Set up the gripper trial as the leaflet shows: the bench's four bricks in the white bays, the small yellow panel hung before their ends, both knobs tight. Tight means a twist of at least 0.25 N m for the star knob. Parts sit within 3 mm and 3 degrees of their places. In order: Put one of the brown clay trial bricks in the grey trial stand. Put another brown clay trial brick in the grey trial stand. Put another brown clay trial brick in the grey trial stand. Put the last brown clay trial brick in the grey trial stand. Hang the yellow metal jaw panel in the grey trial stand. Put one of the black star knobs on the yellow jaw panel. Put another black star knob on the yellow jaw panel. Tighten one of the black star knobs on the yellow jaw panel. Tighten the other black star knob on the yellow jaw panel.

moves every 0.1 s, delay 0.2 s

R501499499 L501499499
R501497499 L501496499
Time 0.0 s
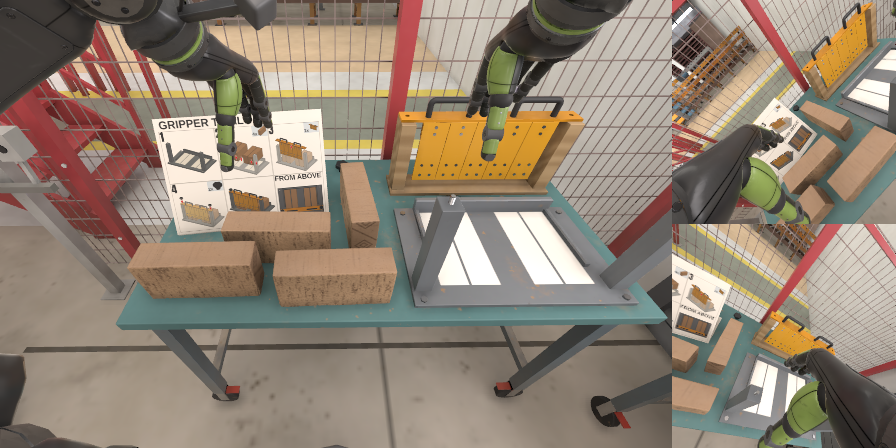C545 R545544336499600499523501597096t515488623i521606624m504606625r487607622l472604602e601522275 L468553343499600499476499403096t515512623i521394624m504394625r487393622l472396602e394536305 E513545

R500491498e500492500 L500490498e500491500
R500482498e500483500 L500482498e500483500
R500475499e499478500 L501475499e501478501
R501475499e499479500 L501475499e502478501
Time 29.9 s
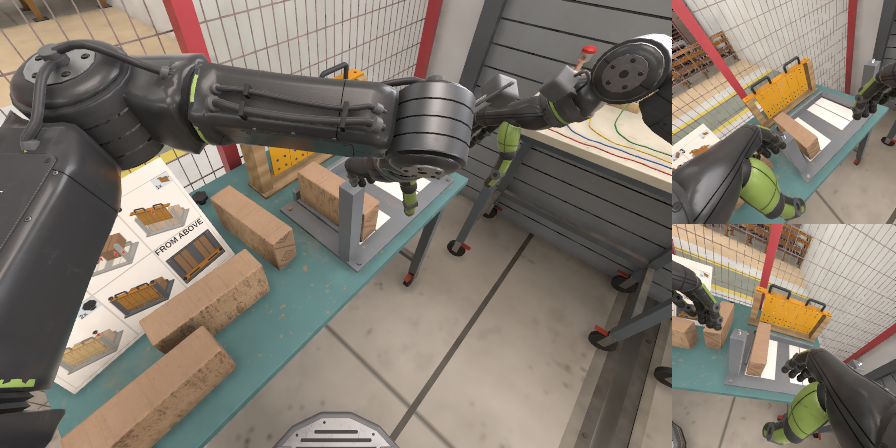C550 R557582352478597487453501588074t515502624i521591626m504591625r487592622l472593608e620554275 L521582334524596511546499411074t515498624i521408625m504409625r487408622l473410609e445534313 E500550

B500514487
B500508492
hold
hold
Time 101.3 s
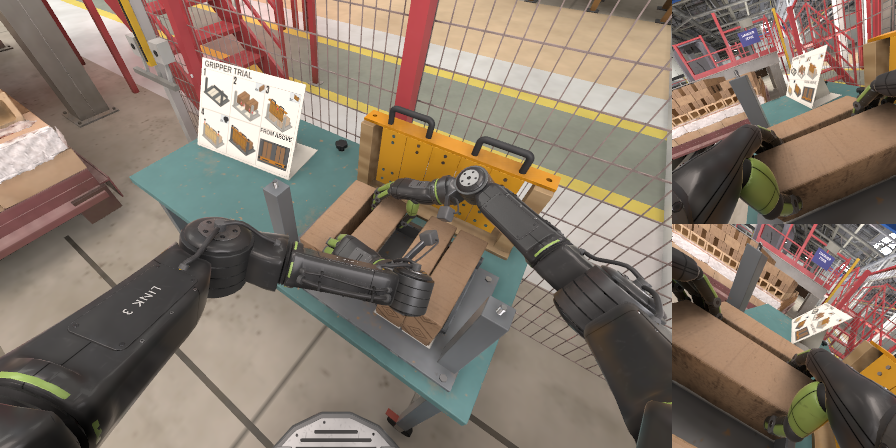C550 R532641376467594506422469555061t516509625i521585626m503585626r488585622l471585610e588594290 L508641342498589545578530445061t512494624i521418626m504417626r487416622l472416609e457584305 E500550

Le503500500
hold
hold
R497503496t501531495i500485499m501493499l501499500 L499504500t503469496i500516498m500508498l500502500
Rt500511500i500495500m500498500r500499500 L499505500t501489500i500505500m500503500r500501500l500501500e502507496
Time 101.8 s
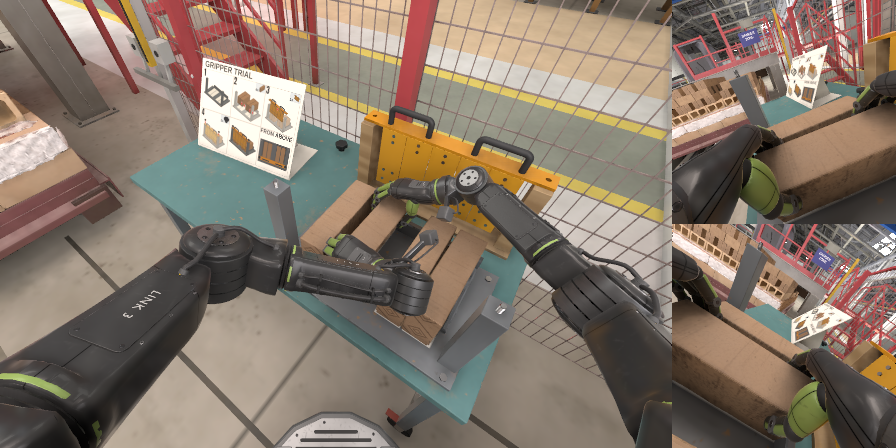C550 R532641377467594506422469555061t516509625i521585626m503585626r488585622l471585610e588594290 L508641343498589546578530445061t513493624i521418626m504417626r487416622l472416609e456587304 E500550

R497503496t500499500i500501500m500501500r500501500l500501500 L500505499t500501500i500499500m500499500r500499500l500499500e502509495
R497504496t500497500i500503500m500503500r500503500l500504500 Lt500503500i500497500m500497500r500497500l500498500e502509495
Rt500496499i500505500m500505500r500505500l500506499 L500505499t500505500i500496500m500495500r500495500l500495500
Rt500490499i500510500m500509500r500509500l501507498 Lt501507500i500492500m501491500r500491500l501493499e500508496
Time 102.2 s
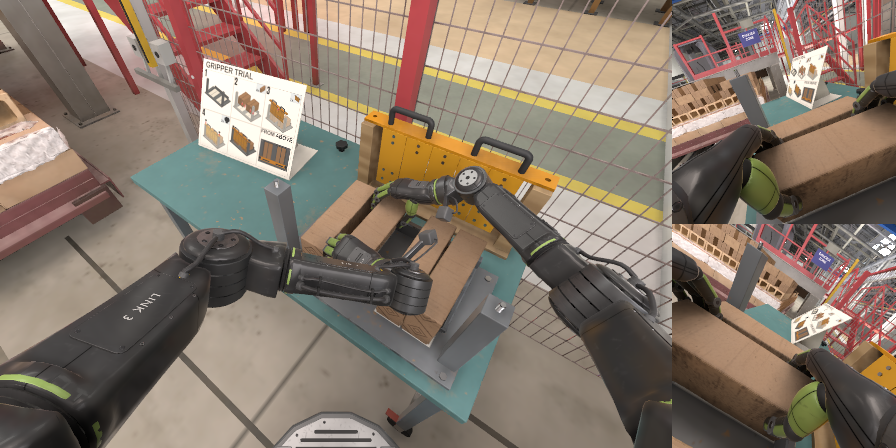C550 R532641378467594506422469555064t516507625i520586626m503586626r487585622l470586609e587594292 L508642344498589546578531445063t512494624i521416626m504416626r487415622l472415609e456588304 E500550

R499503496t499493500i500507500m500504500r500504500l502505498 L498502499t502503500i500492500m501491499
R498499497t499498500i500502499m501500499l503504498 L497499499t502500500i501494499m501491499r500498500l501497499e496506497
R498495497t499503500l504502499 L497494500t502498500m501492499e496504498
R498492496l505502499 L497491499t501498500i500502500m502492499
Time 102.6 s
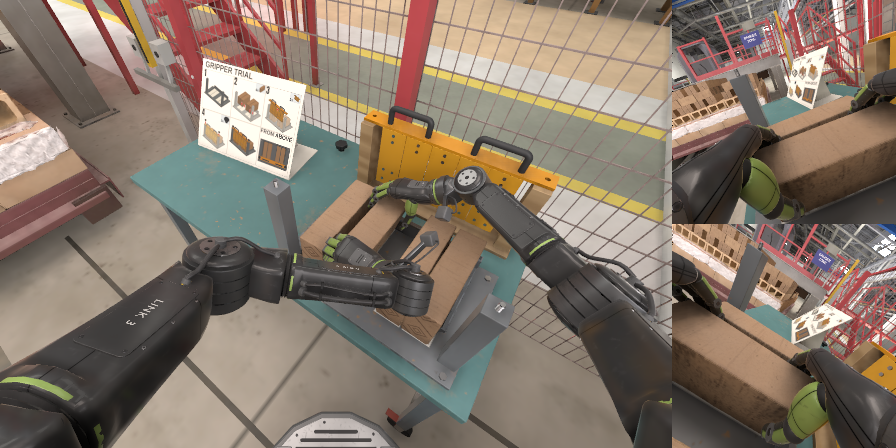C550 R531641378466594506422469554080t516499624i520596626m504593626r487593622l469595607e586594292 L509642344497588547578532446077t513501624i521406626m503411626r487407622l472407608e456591303 E500550

R498492495i501497500l505503499 L498489498i500504500r500501500e499491506
R499492496 L499491497m501495499l501501500e501483509
R500491497i501496501r500500499l500497501 L500490497e503480510
R500491498i500496501 L500489498500500500500i500503501r500502500l501501500e502482508
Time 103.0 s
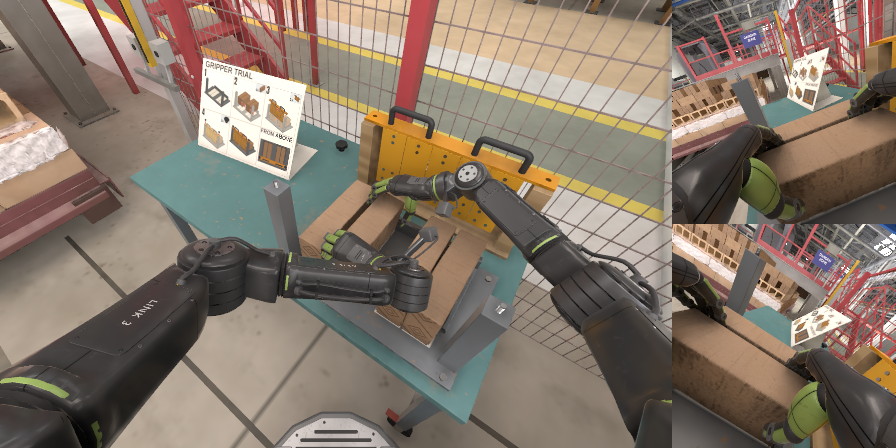C550 R531638377467594506422469554077t515502624i521595625m504593625r487592622l473597606e588593292 L508639344497588547578531446077t515498624i521406625m505407625r487407622l472406607e455590303 E500550

R500492498i500495501l498499501 L499490499m499502501l501502501e500486506
R499493499m500497500r500499500 L497491499m499505501r501504500e499489505
R495494501i500500499m500499500 L494493501m499505501r500501500l500500501e495494504
R491494503i500502499 L492493504m500503500l500499500
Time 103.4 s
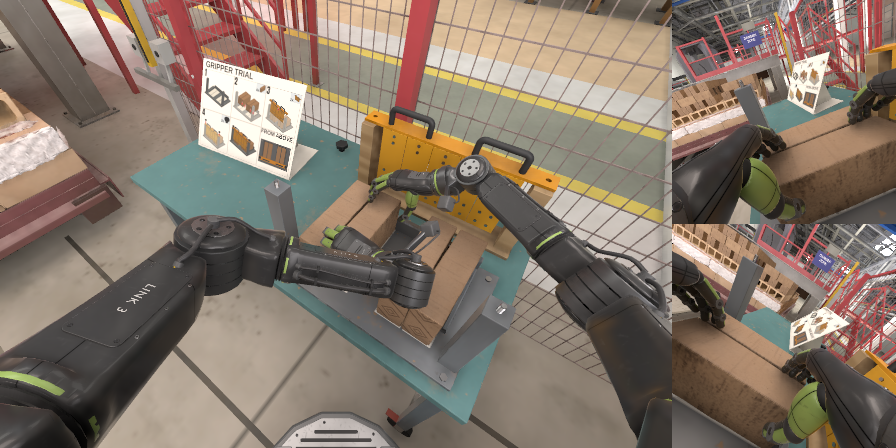C550 R531634377467594505422469554074t515502624i521590626m504592625r487592621l474591608e589591292 L508636344498588547578531445077t515498624i521409626m505403625r487408622l473407608e456583307 E500550

R492488504500500500500i500502500 L492488504i500499500r500499500e494489505
R495480502 L495481502e498477508
R504468495e514486500 L504470495e509458511
R514460488e524483495 L514461489e520447510
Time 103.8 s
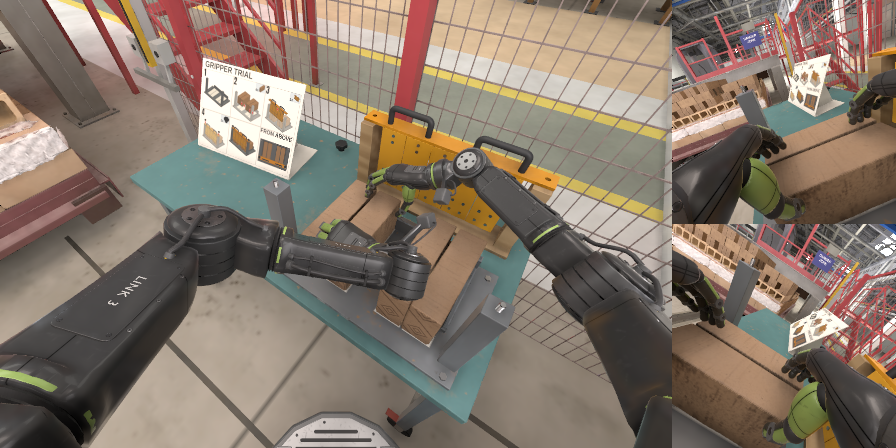C550 R528630379467594505422469554074t515502624i521591625m504591625r487592621l472593608e587590294 L505632346497589546578531445074t515498624i521409626m504408625r487409622l473407608e453579309 E500550

R520455485 L518456485500500500500e522444505
R518454484499501500500 L518455483499501499500e520448501
R512455483495505498500e511491497 L509454485495504498500e502457500
R506456482492509496500e518475496 L499453489492508496500e482465504
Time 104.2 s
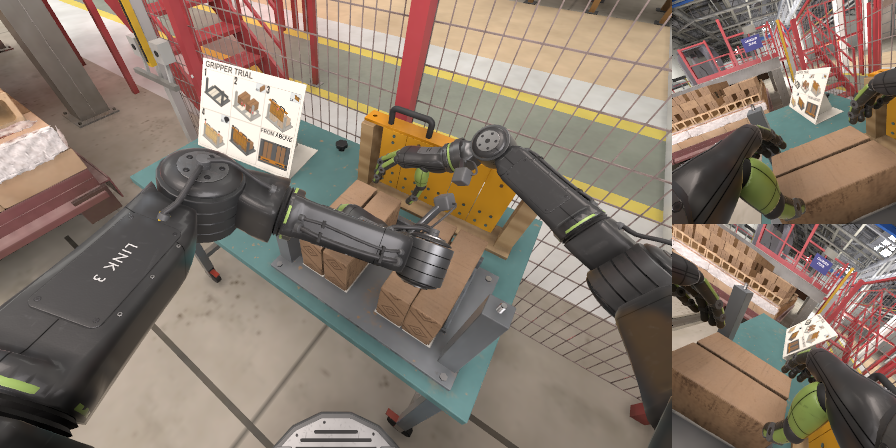C550 R533614375467594506422469554074t515502624i521591626m504591625r487592621l472593608e596583292 L510616342498588547577531445075t515498624i521408626m504408625r487408622l473407608e460558312 E500550

R500461481490511495500e519467498 L489458493490511495500e468471504
R498464482489512495500e512471500 L485463495489512495500e462468501
R497467482488512495500 L485465495489512495500e461466497
R498467482489512495500 L486466495489512495500e460473495
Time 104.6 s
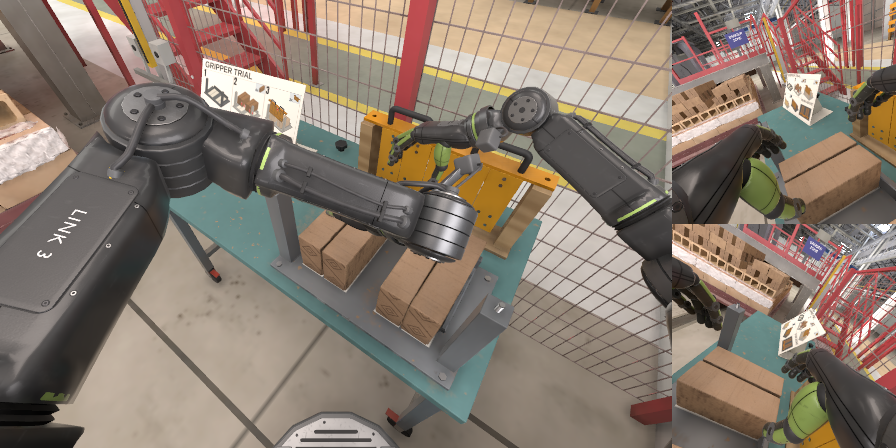C550 R537596368472596499427479565074t515502624i521591626m504591625r487592621l472593608e604573289 L511598338506592538572522434075t515498624i521408626m504408625r487408622l473407608e453542313 E500550

R498472484490511496500 L487471496490511495500e463485495
R498479489493508497500 L490478497493508496500e472492496
R499488494496504498500 L494487498496504498500
hold
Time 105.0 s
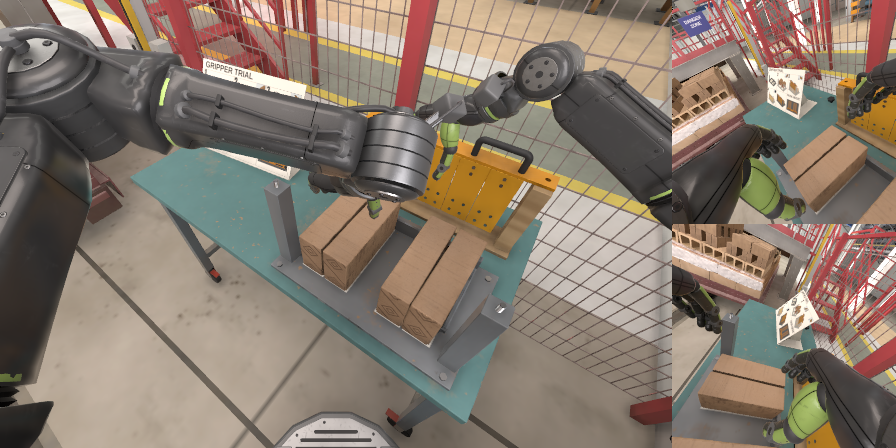C550 R537584360478597488439496579074t515502624i521591626m504591625r487592621l472593608e607564291 L506584335519596520560505420075t515498624i521408626m504408625r487408622l473407608e437531312 E500550

hold
hold
hold
hold
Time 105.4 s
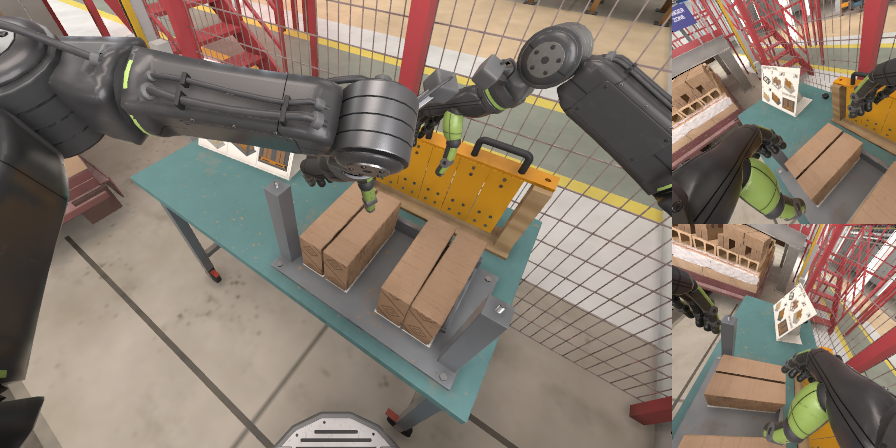C550 R537581358479597485442500581074t515502624i521591626m504591625r487592621l472593608e607562291 L505581335521597516557501418075t515498624i521408626m504408625r487408622l473407608e433530311 E500550

R497499498 L497500499
R496499498 L496500499
R496499498
hold
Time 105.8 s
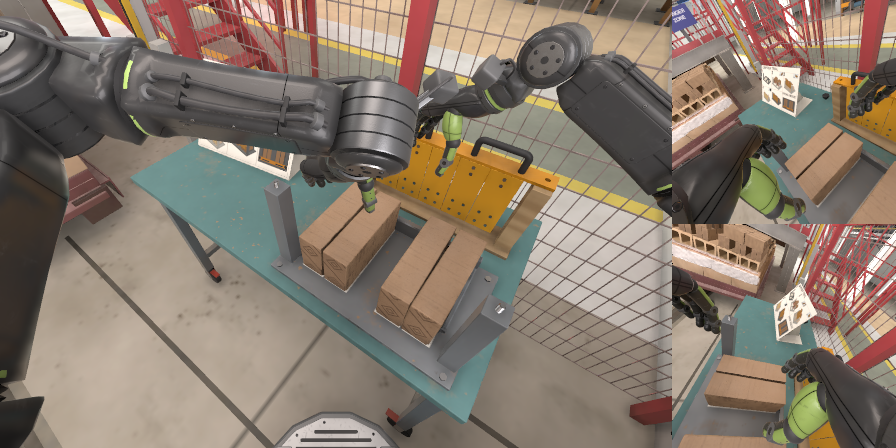C550 R537581358479597485442500581074t515502624i521591626m504591625r487592621l472593608e606562291 L504582335521597516558501418075t515498624i521408626m504408625r487408622l473407608e433530311 E500550

hold
hold
B501501497
B504505489
B510511476
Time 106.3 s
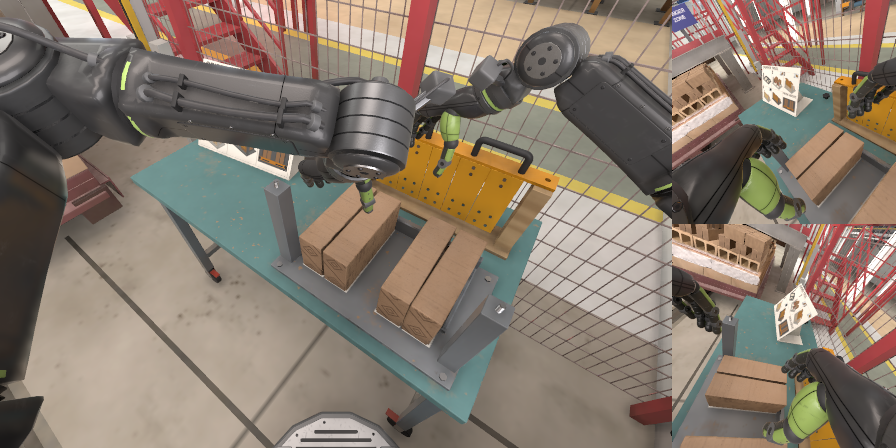C550 R536581358479597485442500581074t515502624i521591626m504591625r487592621l472593608e606562291 L504582335521597516558501418075t515498624i521408626m504408625r487408622l473407608e433530311 E500550

L497500500 B516518463
B520523452
B524527442
B528530434
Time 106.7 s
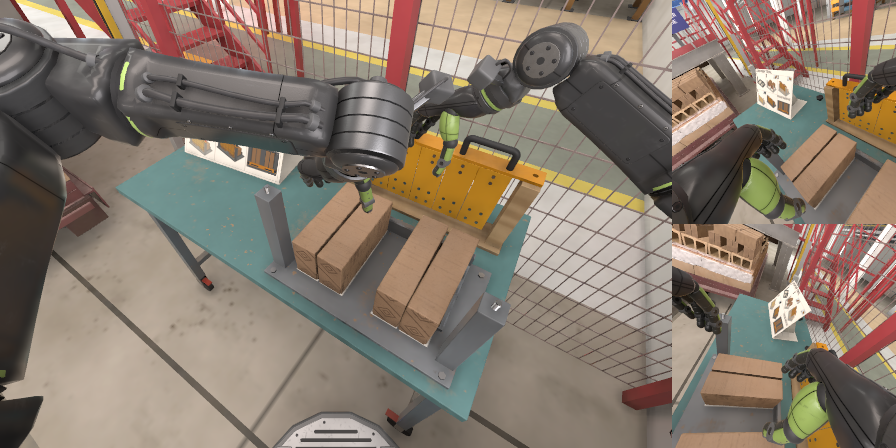C550 R536581359479597485442500581074t515502624i521591626m504591625r487592621l472593608e605562293 L503582336521597516558501418075t515498624i521408626m504408625r487408622l473407608e431530312 E500550

B531532428
B532533425
B532534424
B531533428
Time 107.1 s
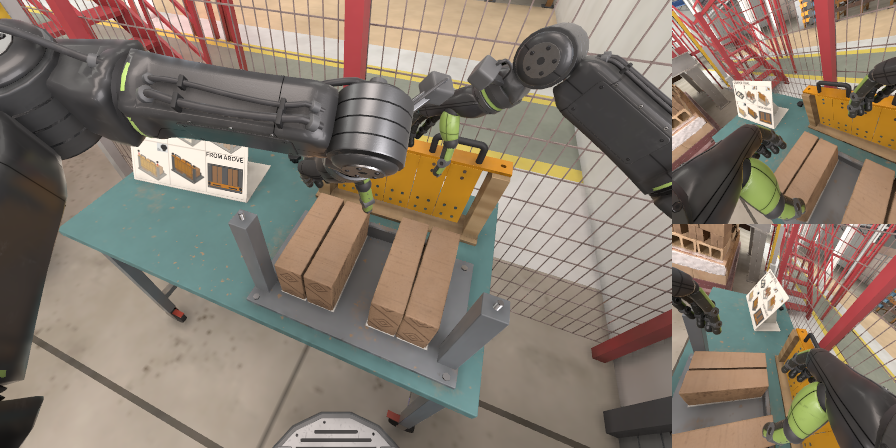C550 R536581358479597485442500581074t515502624i521591626m504591625r487592621l472593608e606562290 L504582335521597516558501418075t515498624i521408626m504408625r487408622l473407608e433530315 E500550

B529531433
R500498498 B527528438
B522523447
B517519458
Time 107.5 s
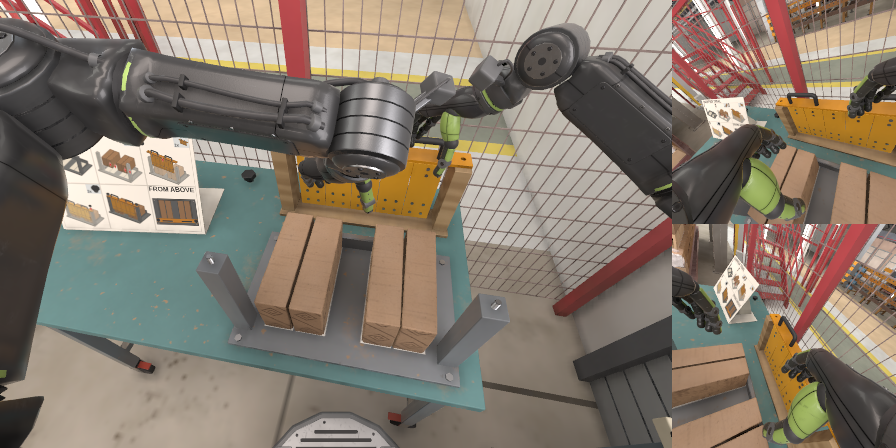C550 R536581358479597485442500581074t515502624i521591626m504591625r487592621l472593608e607562291 L504582335521597516558501418075t515498624i521408626m504408625r487408622l473407608e433530311 E500550

B512514470
B507508483
hold
hold
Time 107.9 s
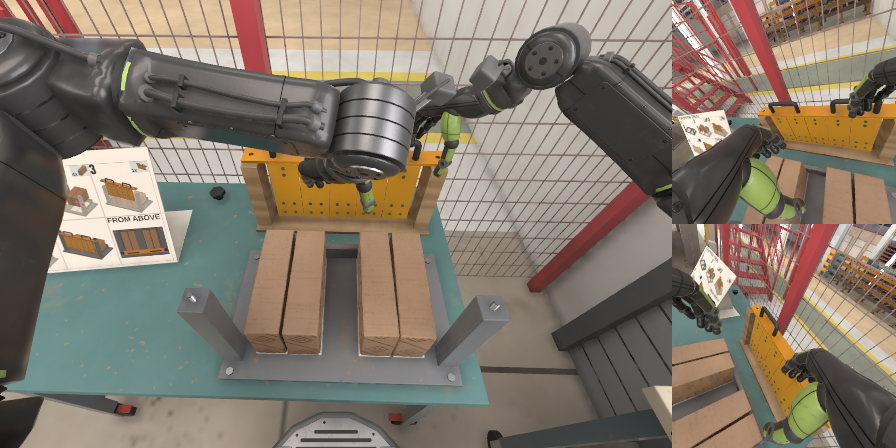C550 R536581358479597485442500581074t515502624i521591626m504591625r487592621l472593608e607562290 L504582334521597516558501418075t515498624i521408626m504408625r487408622l473407608e433530310 E500550

hold
hold
hold
hold
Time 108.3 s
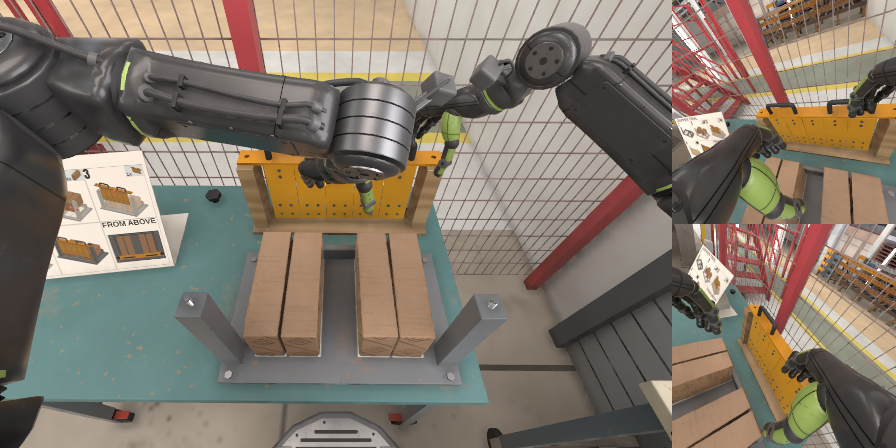C550 R536581358479597485442500581074t515502624i521591626m504591625r487592621l472593608e606562291 L504582335521597516558501418075t515498624i521408626m504408625r487408622l473407608e432530311 E500550

hold
hold
hold
R497498502500504499500t500506500i500491500m500495500r500494500l500492502 L491498508500505501500t500494500i500509499m500505500r500505500l500508501
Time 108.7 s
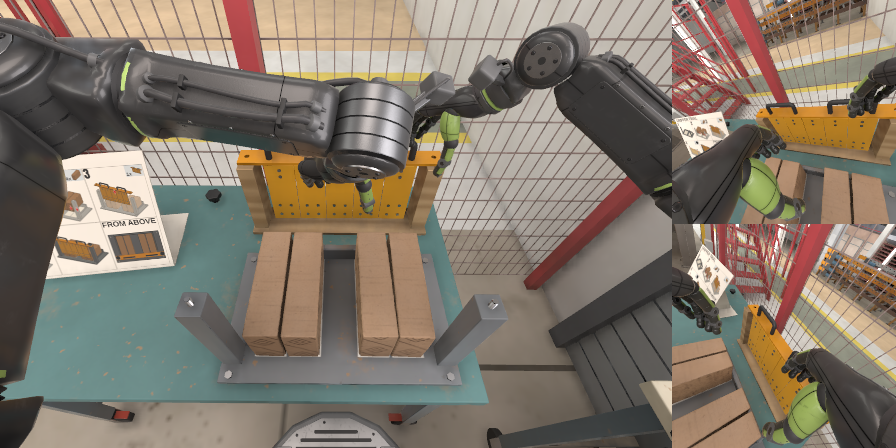C550 R536581358479597485442500581074t515502624i521591626m504591625r487592621l472593608e606562291 L504582335521597516558501418075t515498624i521408626m504408625r487408622l473407608e433530311 E500550

R494498505501509499500l500491502 L482498520500510501500i500510499
R490497508501514498500t500506500i500497499m500495500r500495500l500493501 L473497529499514501500i500504500m500505500r500505500l500506501
R489496510501517498500t500506500i500498499m500495500r500495500 L470497534499517502500t500495500i500502500m500505500r500505500
R490496511501517498500i500498500m500499500 L469496536499518502500t500499500m500501500r500505500
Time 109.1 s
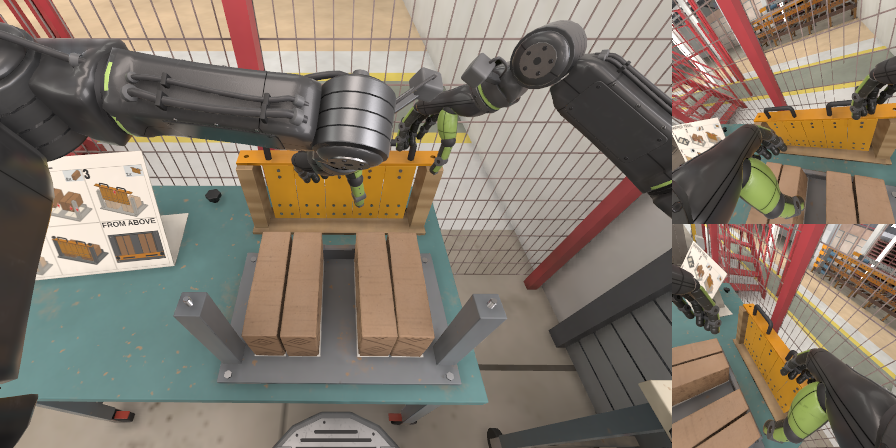C550 R535581359479597486447500585065t515506624i521584626m504587625r488587621l472587609e605561292 L500582339521597514552501414065t515494624i521416625m504412625r488412622l473414609e426531310 E500550

R491497510501517497500t501513500i499492500m500497500 L469496536500518502500t500492500i500506500m500501500e467506488
R491498511502518497500t500504500i500497500 L470496536500518503500t500498500i500501500m500503500e472504488
R491498513502518498500t500498500i500501500 L470497537500518503500t500492500i500504500
R491500517501518498500 L471500540499517502500t500501500i500498500m500502500
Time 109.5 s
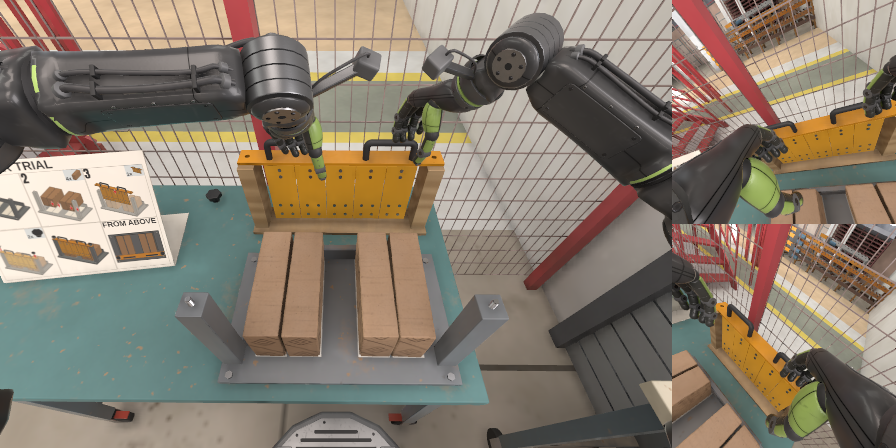C550 R532580365480598492471501596054t515514624i521581625m504584625r488582621l472584609e602559295 L488581355521598506527500404058t515490624i521419625m504415625r488417622l473415609e411534306 E500550

R491502523501517497500 L475502544500515501500
R494509534500511498500 L484508547500510501500
R498514541500505499500e472500515 L493513547500504501500
R501514538e475501512 L499514540
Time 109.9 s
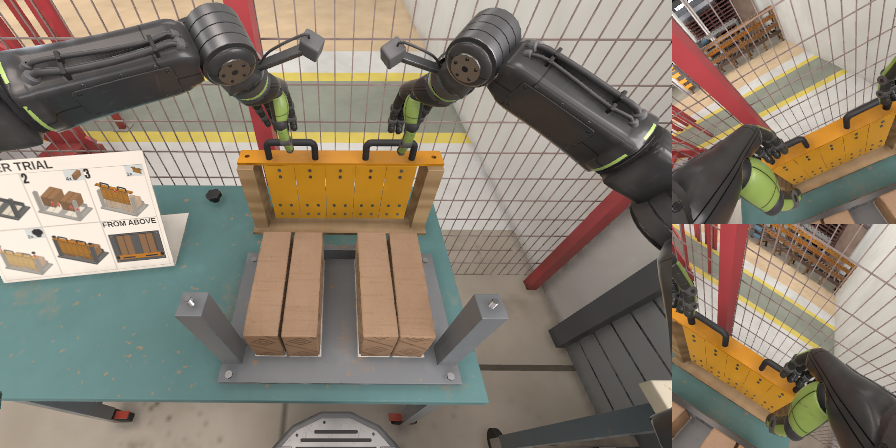C550 R528581373482598499497500600054t515512624i521581625m504582625r488582621l472584609e594557302 L477581373518598500502499400053t515487624i521419625m504418625r488418622l473415609e405538304 E500550

R502511529e479500510 L502511530501500500500
R501505514 L502505514
hold
hold
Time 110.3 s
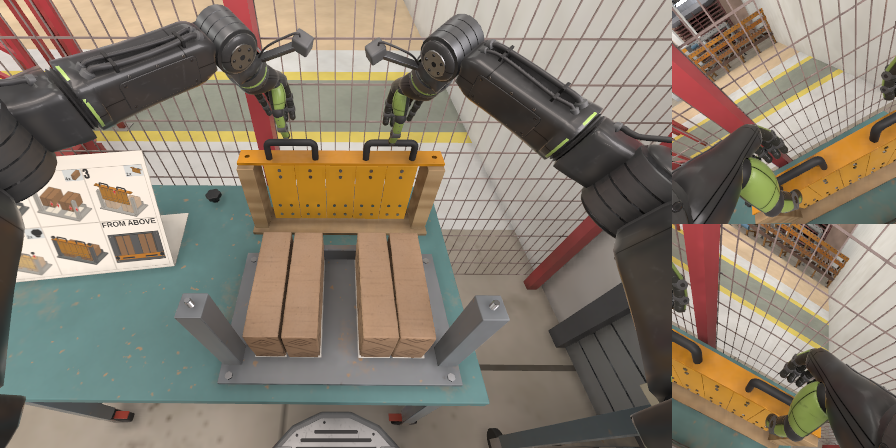C550 R528587389483599499502501600055t515512624i521582625m504582625r488582621l472584609e584557306 L475587390517598498498499400055t515488624i521418625m504418625r488418622l473415609e414542308 E500550

R500499498
hold
L501500500
hold
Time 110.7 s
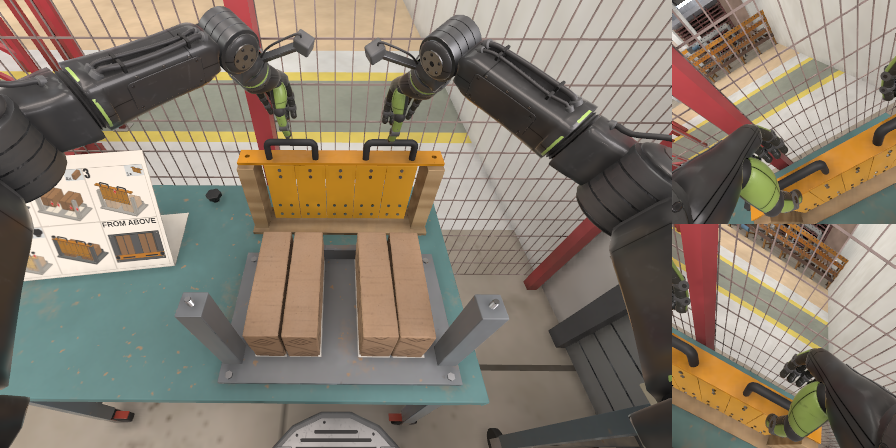C550 R528587391483598500502500600055t515512624i521582625m504582625r488582621l472584609e583557307 L475587392518598499498500400055t515488624i521418625m504418625r488418622l473415609e415543309 E500550

hold
L501498498
R501498498 L502498498
hold
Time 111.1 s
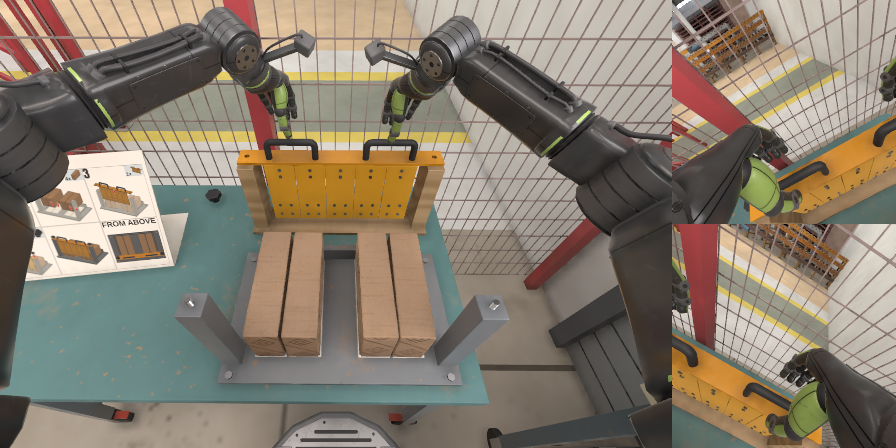C550 R528587391483598500502500600055t515512624i521582625m504582625r488582621l472584609e583557307 L475587392518598499498499400055t515488624i521418625m504418625r488418622l473415609e415543309 E500550

R501499499
hold
hold
R499512498 L499512498
R499524498 L498524498
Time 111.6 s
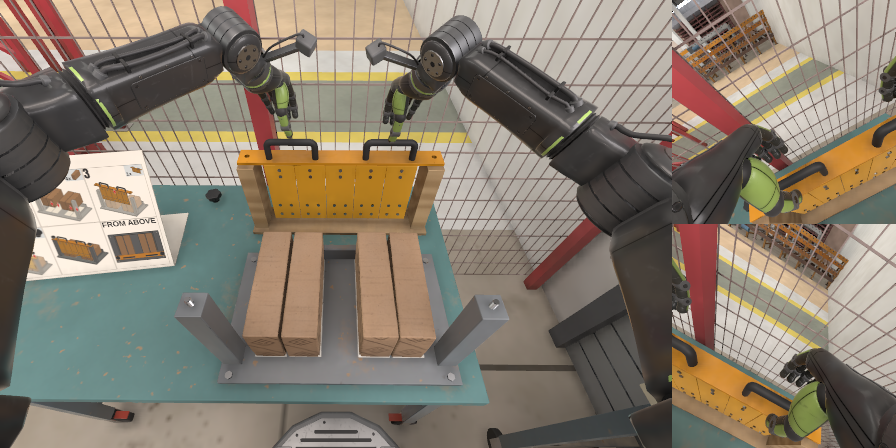C550 R528587391483598500502500600055t515512624i521582625m504582625r488582621l472584609e583557307 L476587392518598499498500400055t515488624i521418625m504418625r488418622l473415609e415543309 E500550

R499526499 L498526499e501512502
R500520499 L499520499e502508502
R500510498 L500510499e502505501
L500503498e503501501
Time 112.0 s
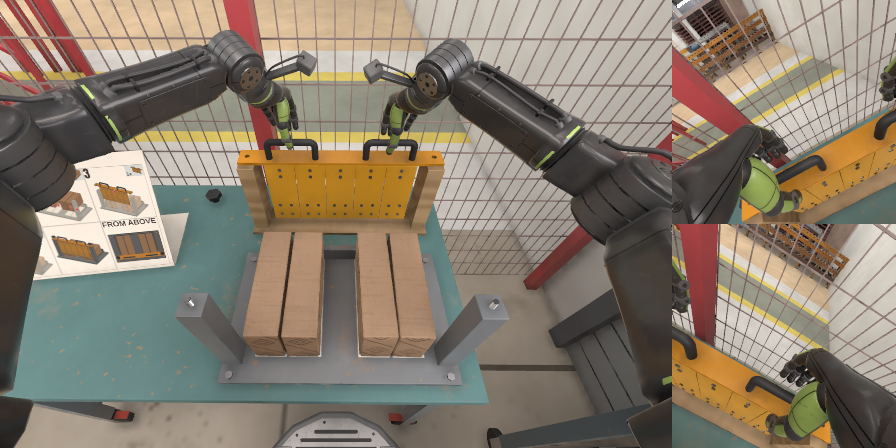C550 R528596391483599500502500600055t515512624i521582625m504582625r488582621l472584609e583562306 L475596392518598499498499400055t515488624i521418625m504418625r488418622l473415609e415547309 E500550

R500499498 Le503500501
hold
hold
hold
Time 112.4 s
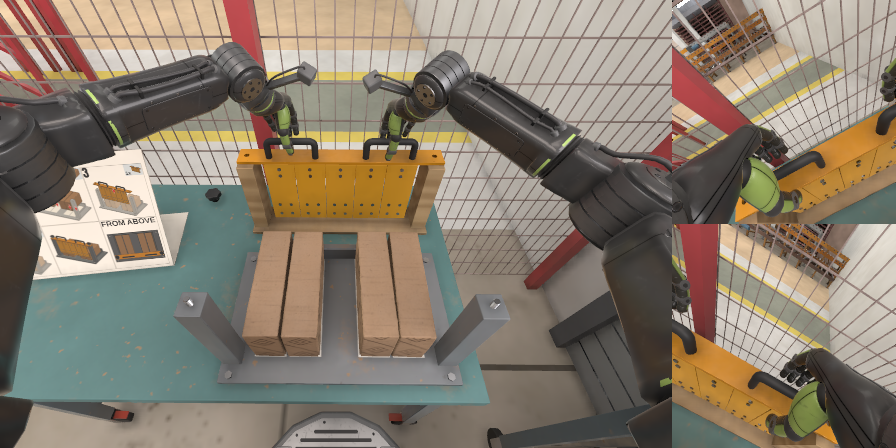C550 R528598390483598500502501600055t515512624i521582625m504582625r488582621l472584609e584563306 L475598391518598499498499400055t515488624i521418625m504418625r488418622l473415609e415547309 E500550

hold
R500499499
R500499499 L500499499
L499499499
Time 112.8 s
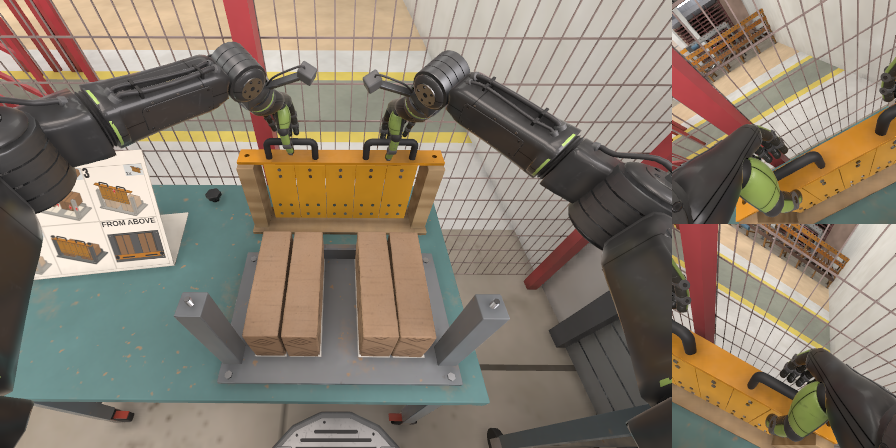C550 R528598391483598500502500600055t515512624i521582625m504582625r488582621l472584609e584563306 L475598392518598499498499400055t515488624i521418625m504418625r488418622l473415609e415547309 E500550

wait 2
Rt500505500i500495500m500495500r500495500l500496500 L500500498t500495500i500505500m500505500r500505500l500504500
R500500499
Rt500505500i500495500m500495500r500495500l500496500 L500500499t500495500i500505500m500505500r500505500l500504500
R500500498t500504500i500495500m500495500r500495500l500496500 L500500499t500496500i500505500m500505500r500505500l500504500
R500500498t500504500i500495500m500495500r500495500l500496500 L500501498t500496500i500505500m500505500r500505500l500504500
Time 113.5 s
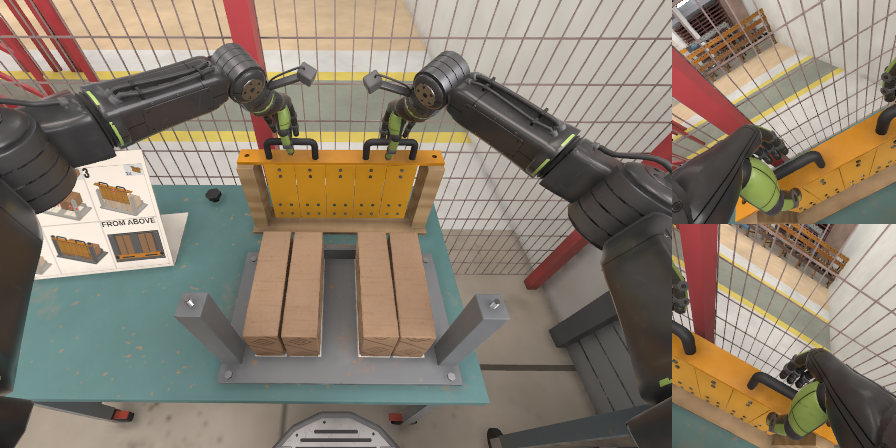C550 R528598391483598500502500600048t515515624i521578625m504578625r488579621l472581609e583563306 L475598392518598499498499400048t515484624i521422625m504422625r488421622l473419609e415547309 E500550

R500501499i500495500m500495500r500495500l500496500 Lt500496500i500505500m500505500r500505500l500504500
Rt500504500i500495500m500495500r500495500l500496500 L500500499t500496500i500505500m500505500r500505500l500504500
R500500498t500504500i500495500m500495500r500495500l500495500 L500500499t500496500i500505500m500505500r500505500l500504500
R500500498t500504500i500495500m500495500r500495500l500495500 Lt500496500i500505500m500505500r500505500l500504500
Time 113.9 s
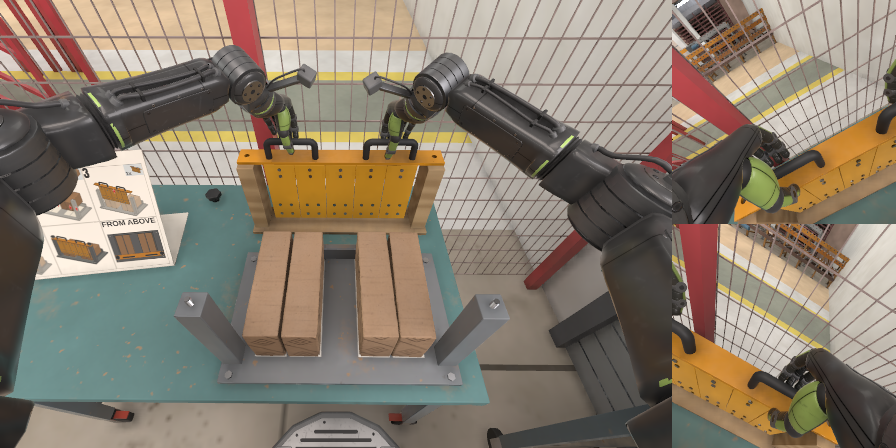C550 R528599391483598500502500600037t515520624i521572625m504572625r488573621l472576609e583563306 L475599392518598499498499400037t515480624i521428625m504428625r488427622l473423609e415547309 E500550

R500500499t500504500i500495500m500495500r500495500l500495500 L500500498t500496500i500505500m500505500r500505500l500504500
R500500499t500504500i500495500m500495500r500495500l501495500 Lt500496500i500505500m500505500r500505500l500504500
Rt500504500i500495500m500495500r500495500l501494500 Lt500496500i500505500m500505500r500506500l500505500
Rt500504500i500495500m500495500r500495500l500494500 Lt500495500i500505500m500505500r500506500l500505500
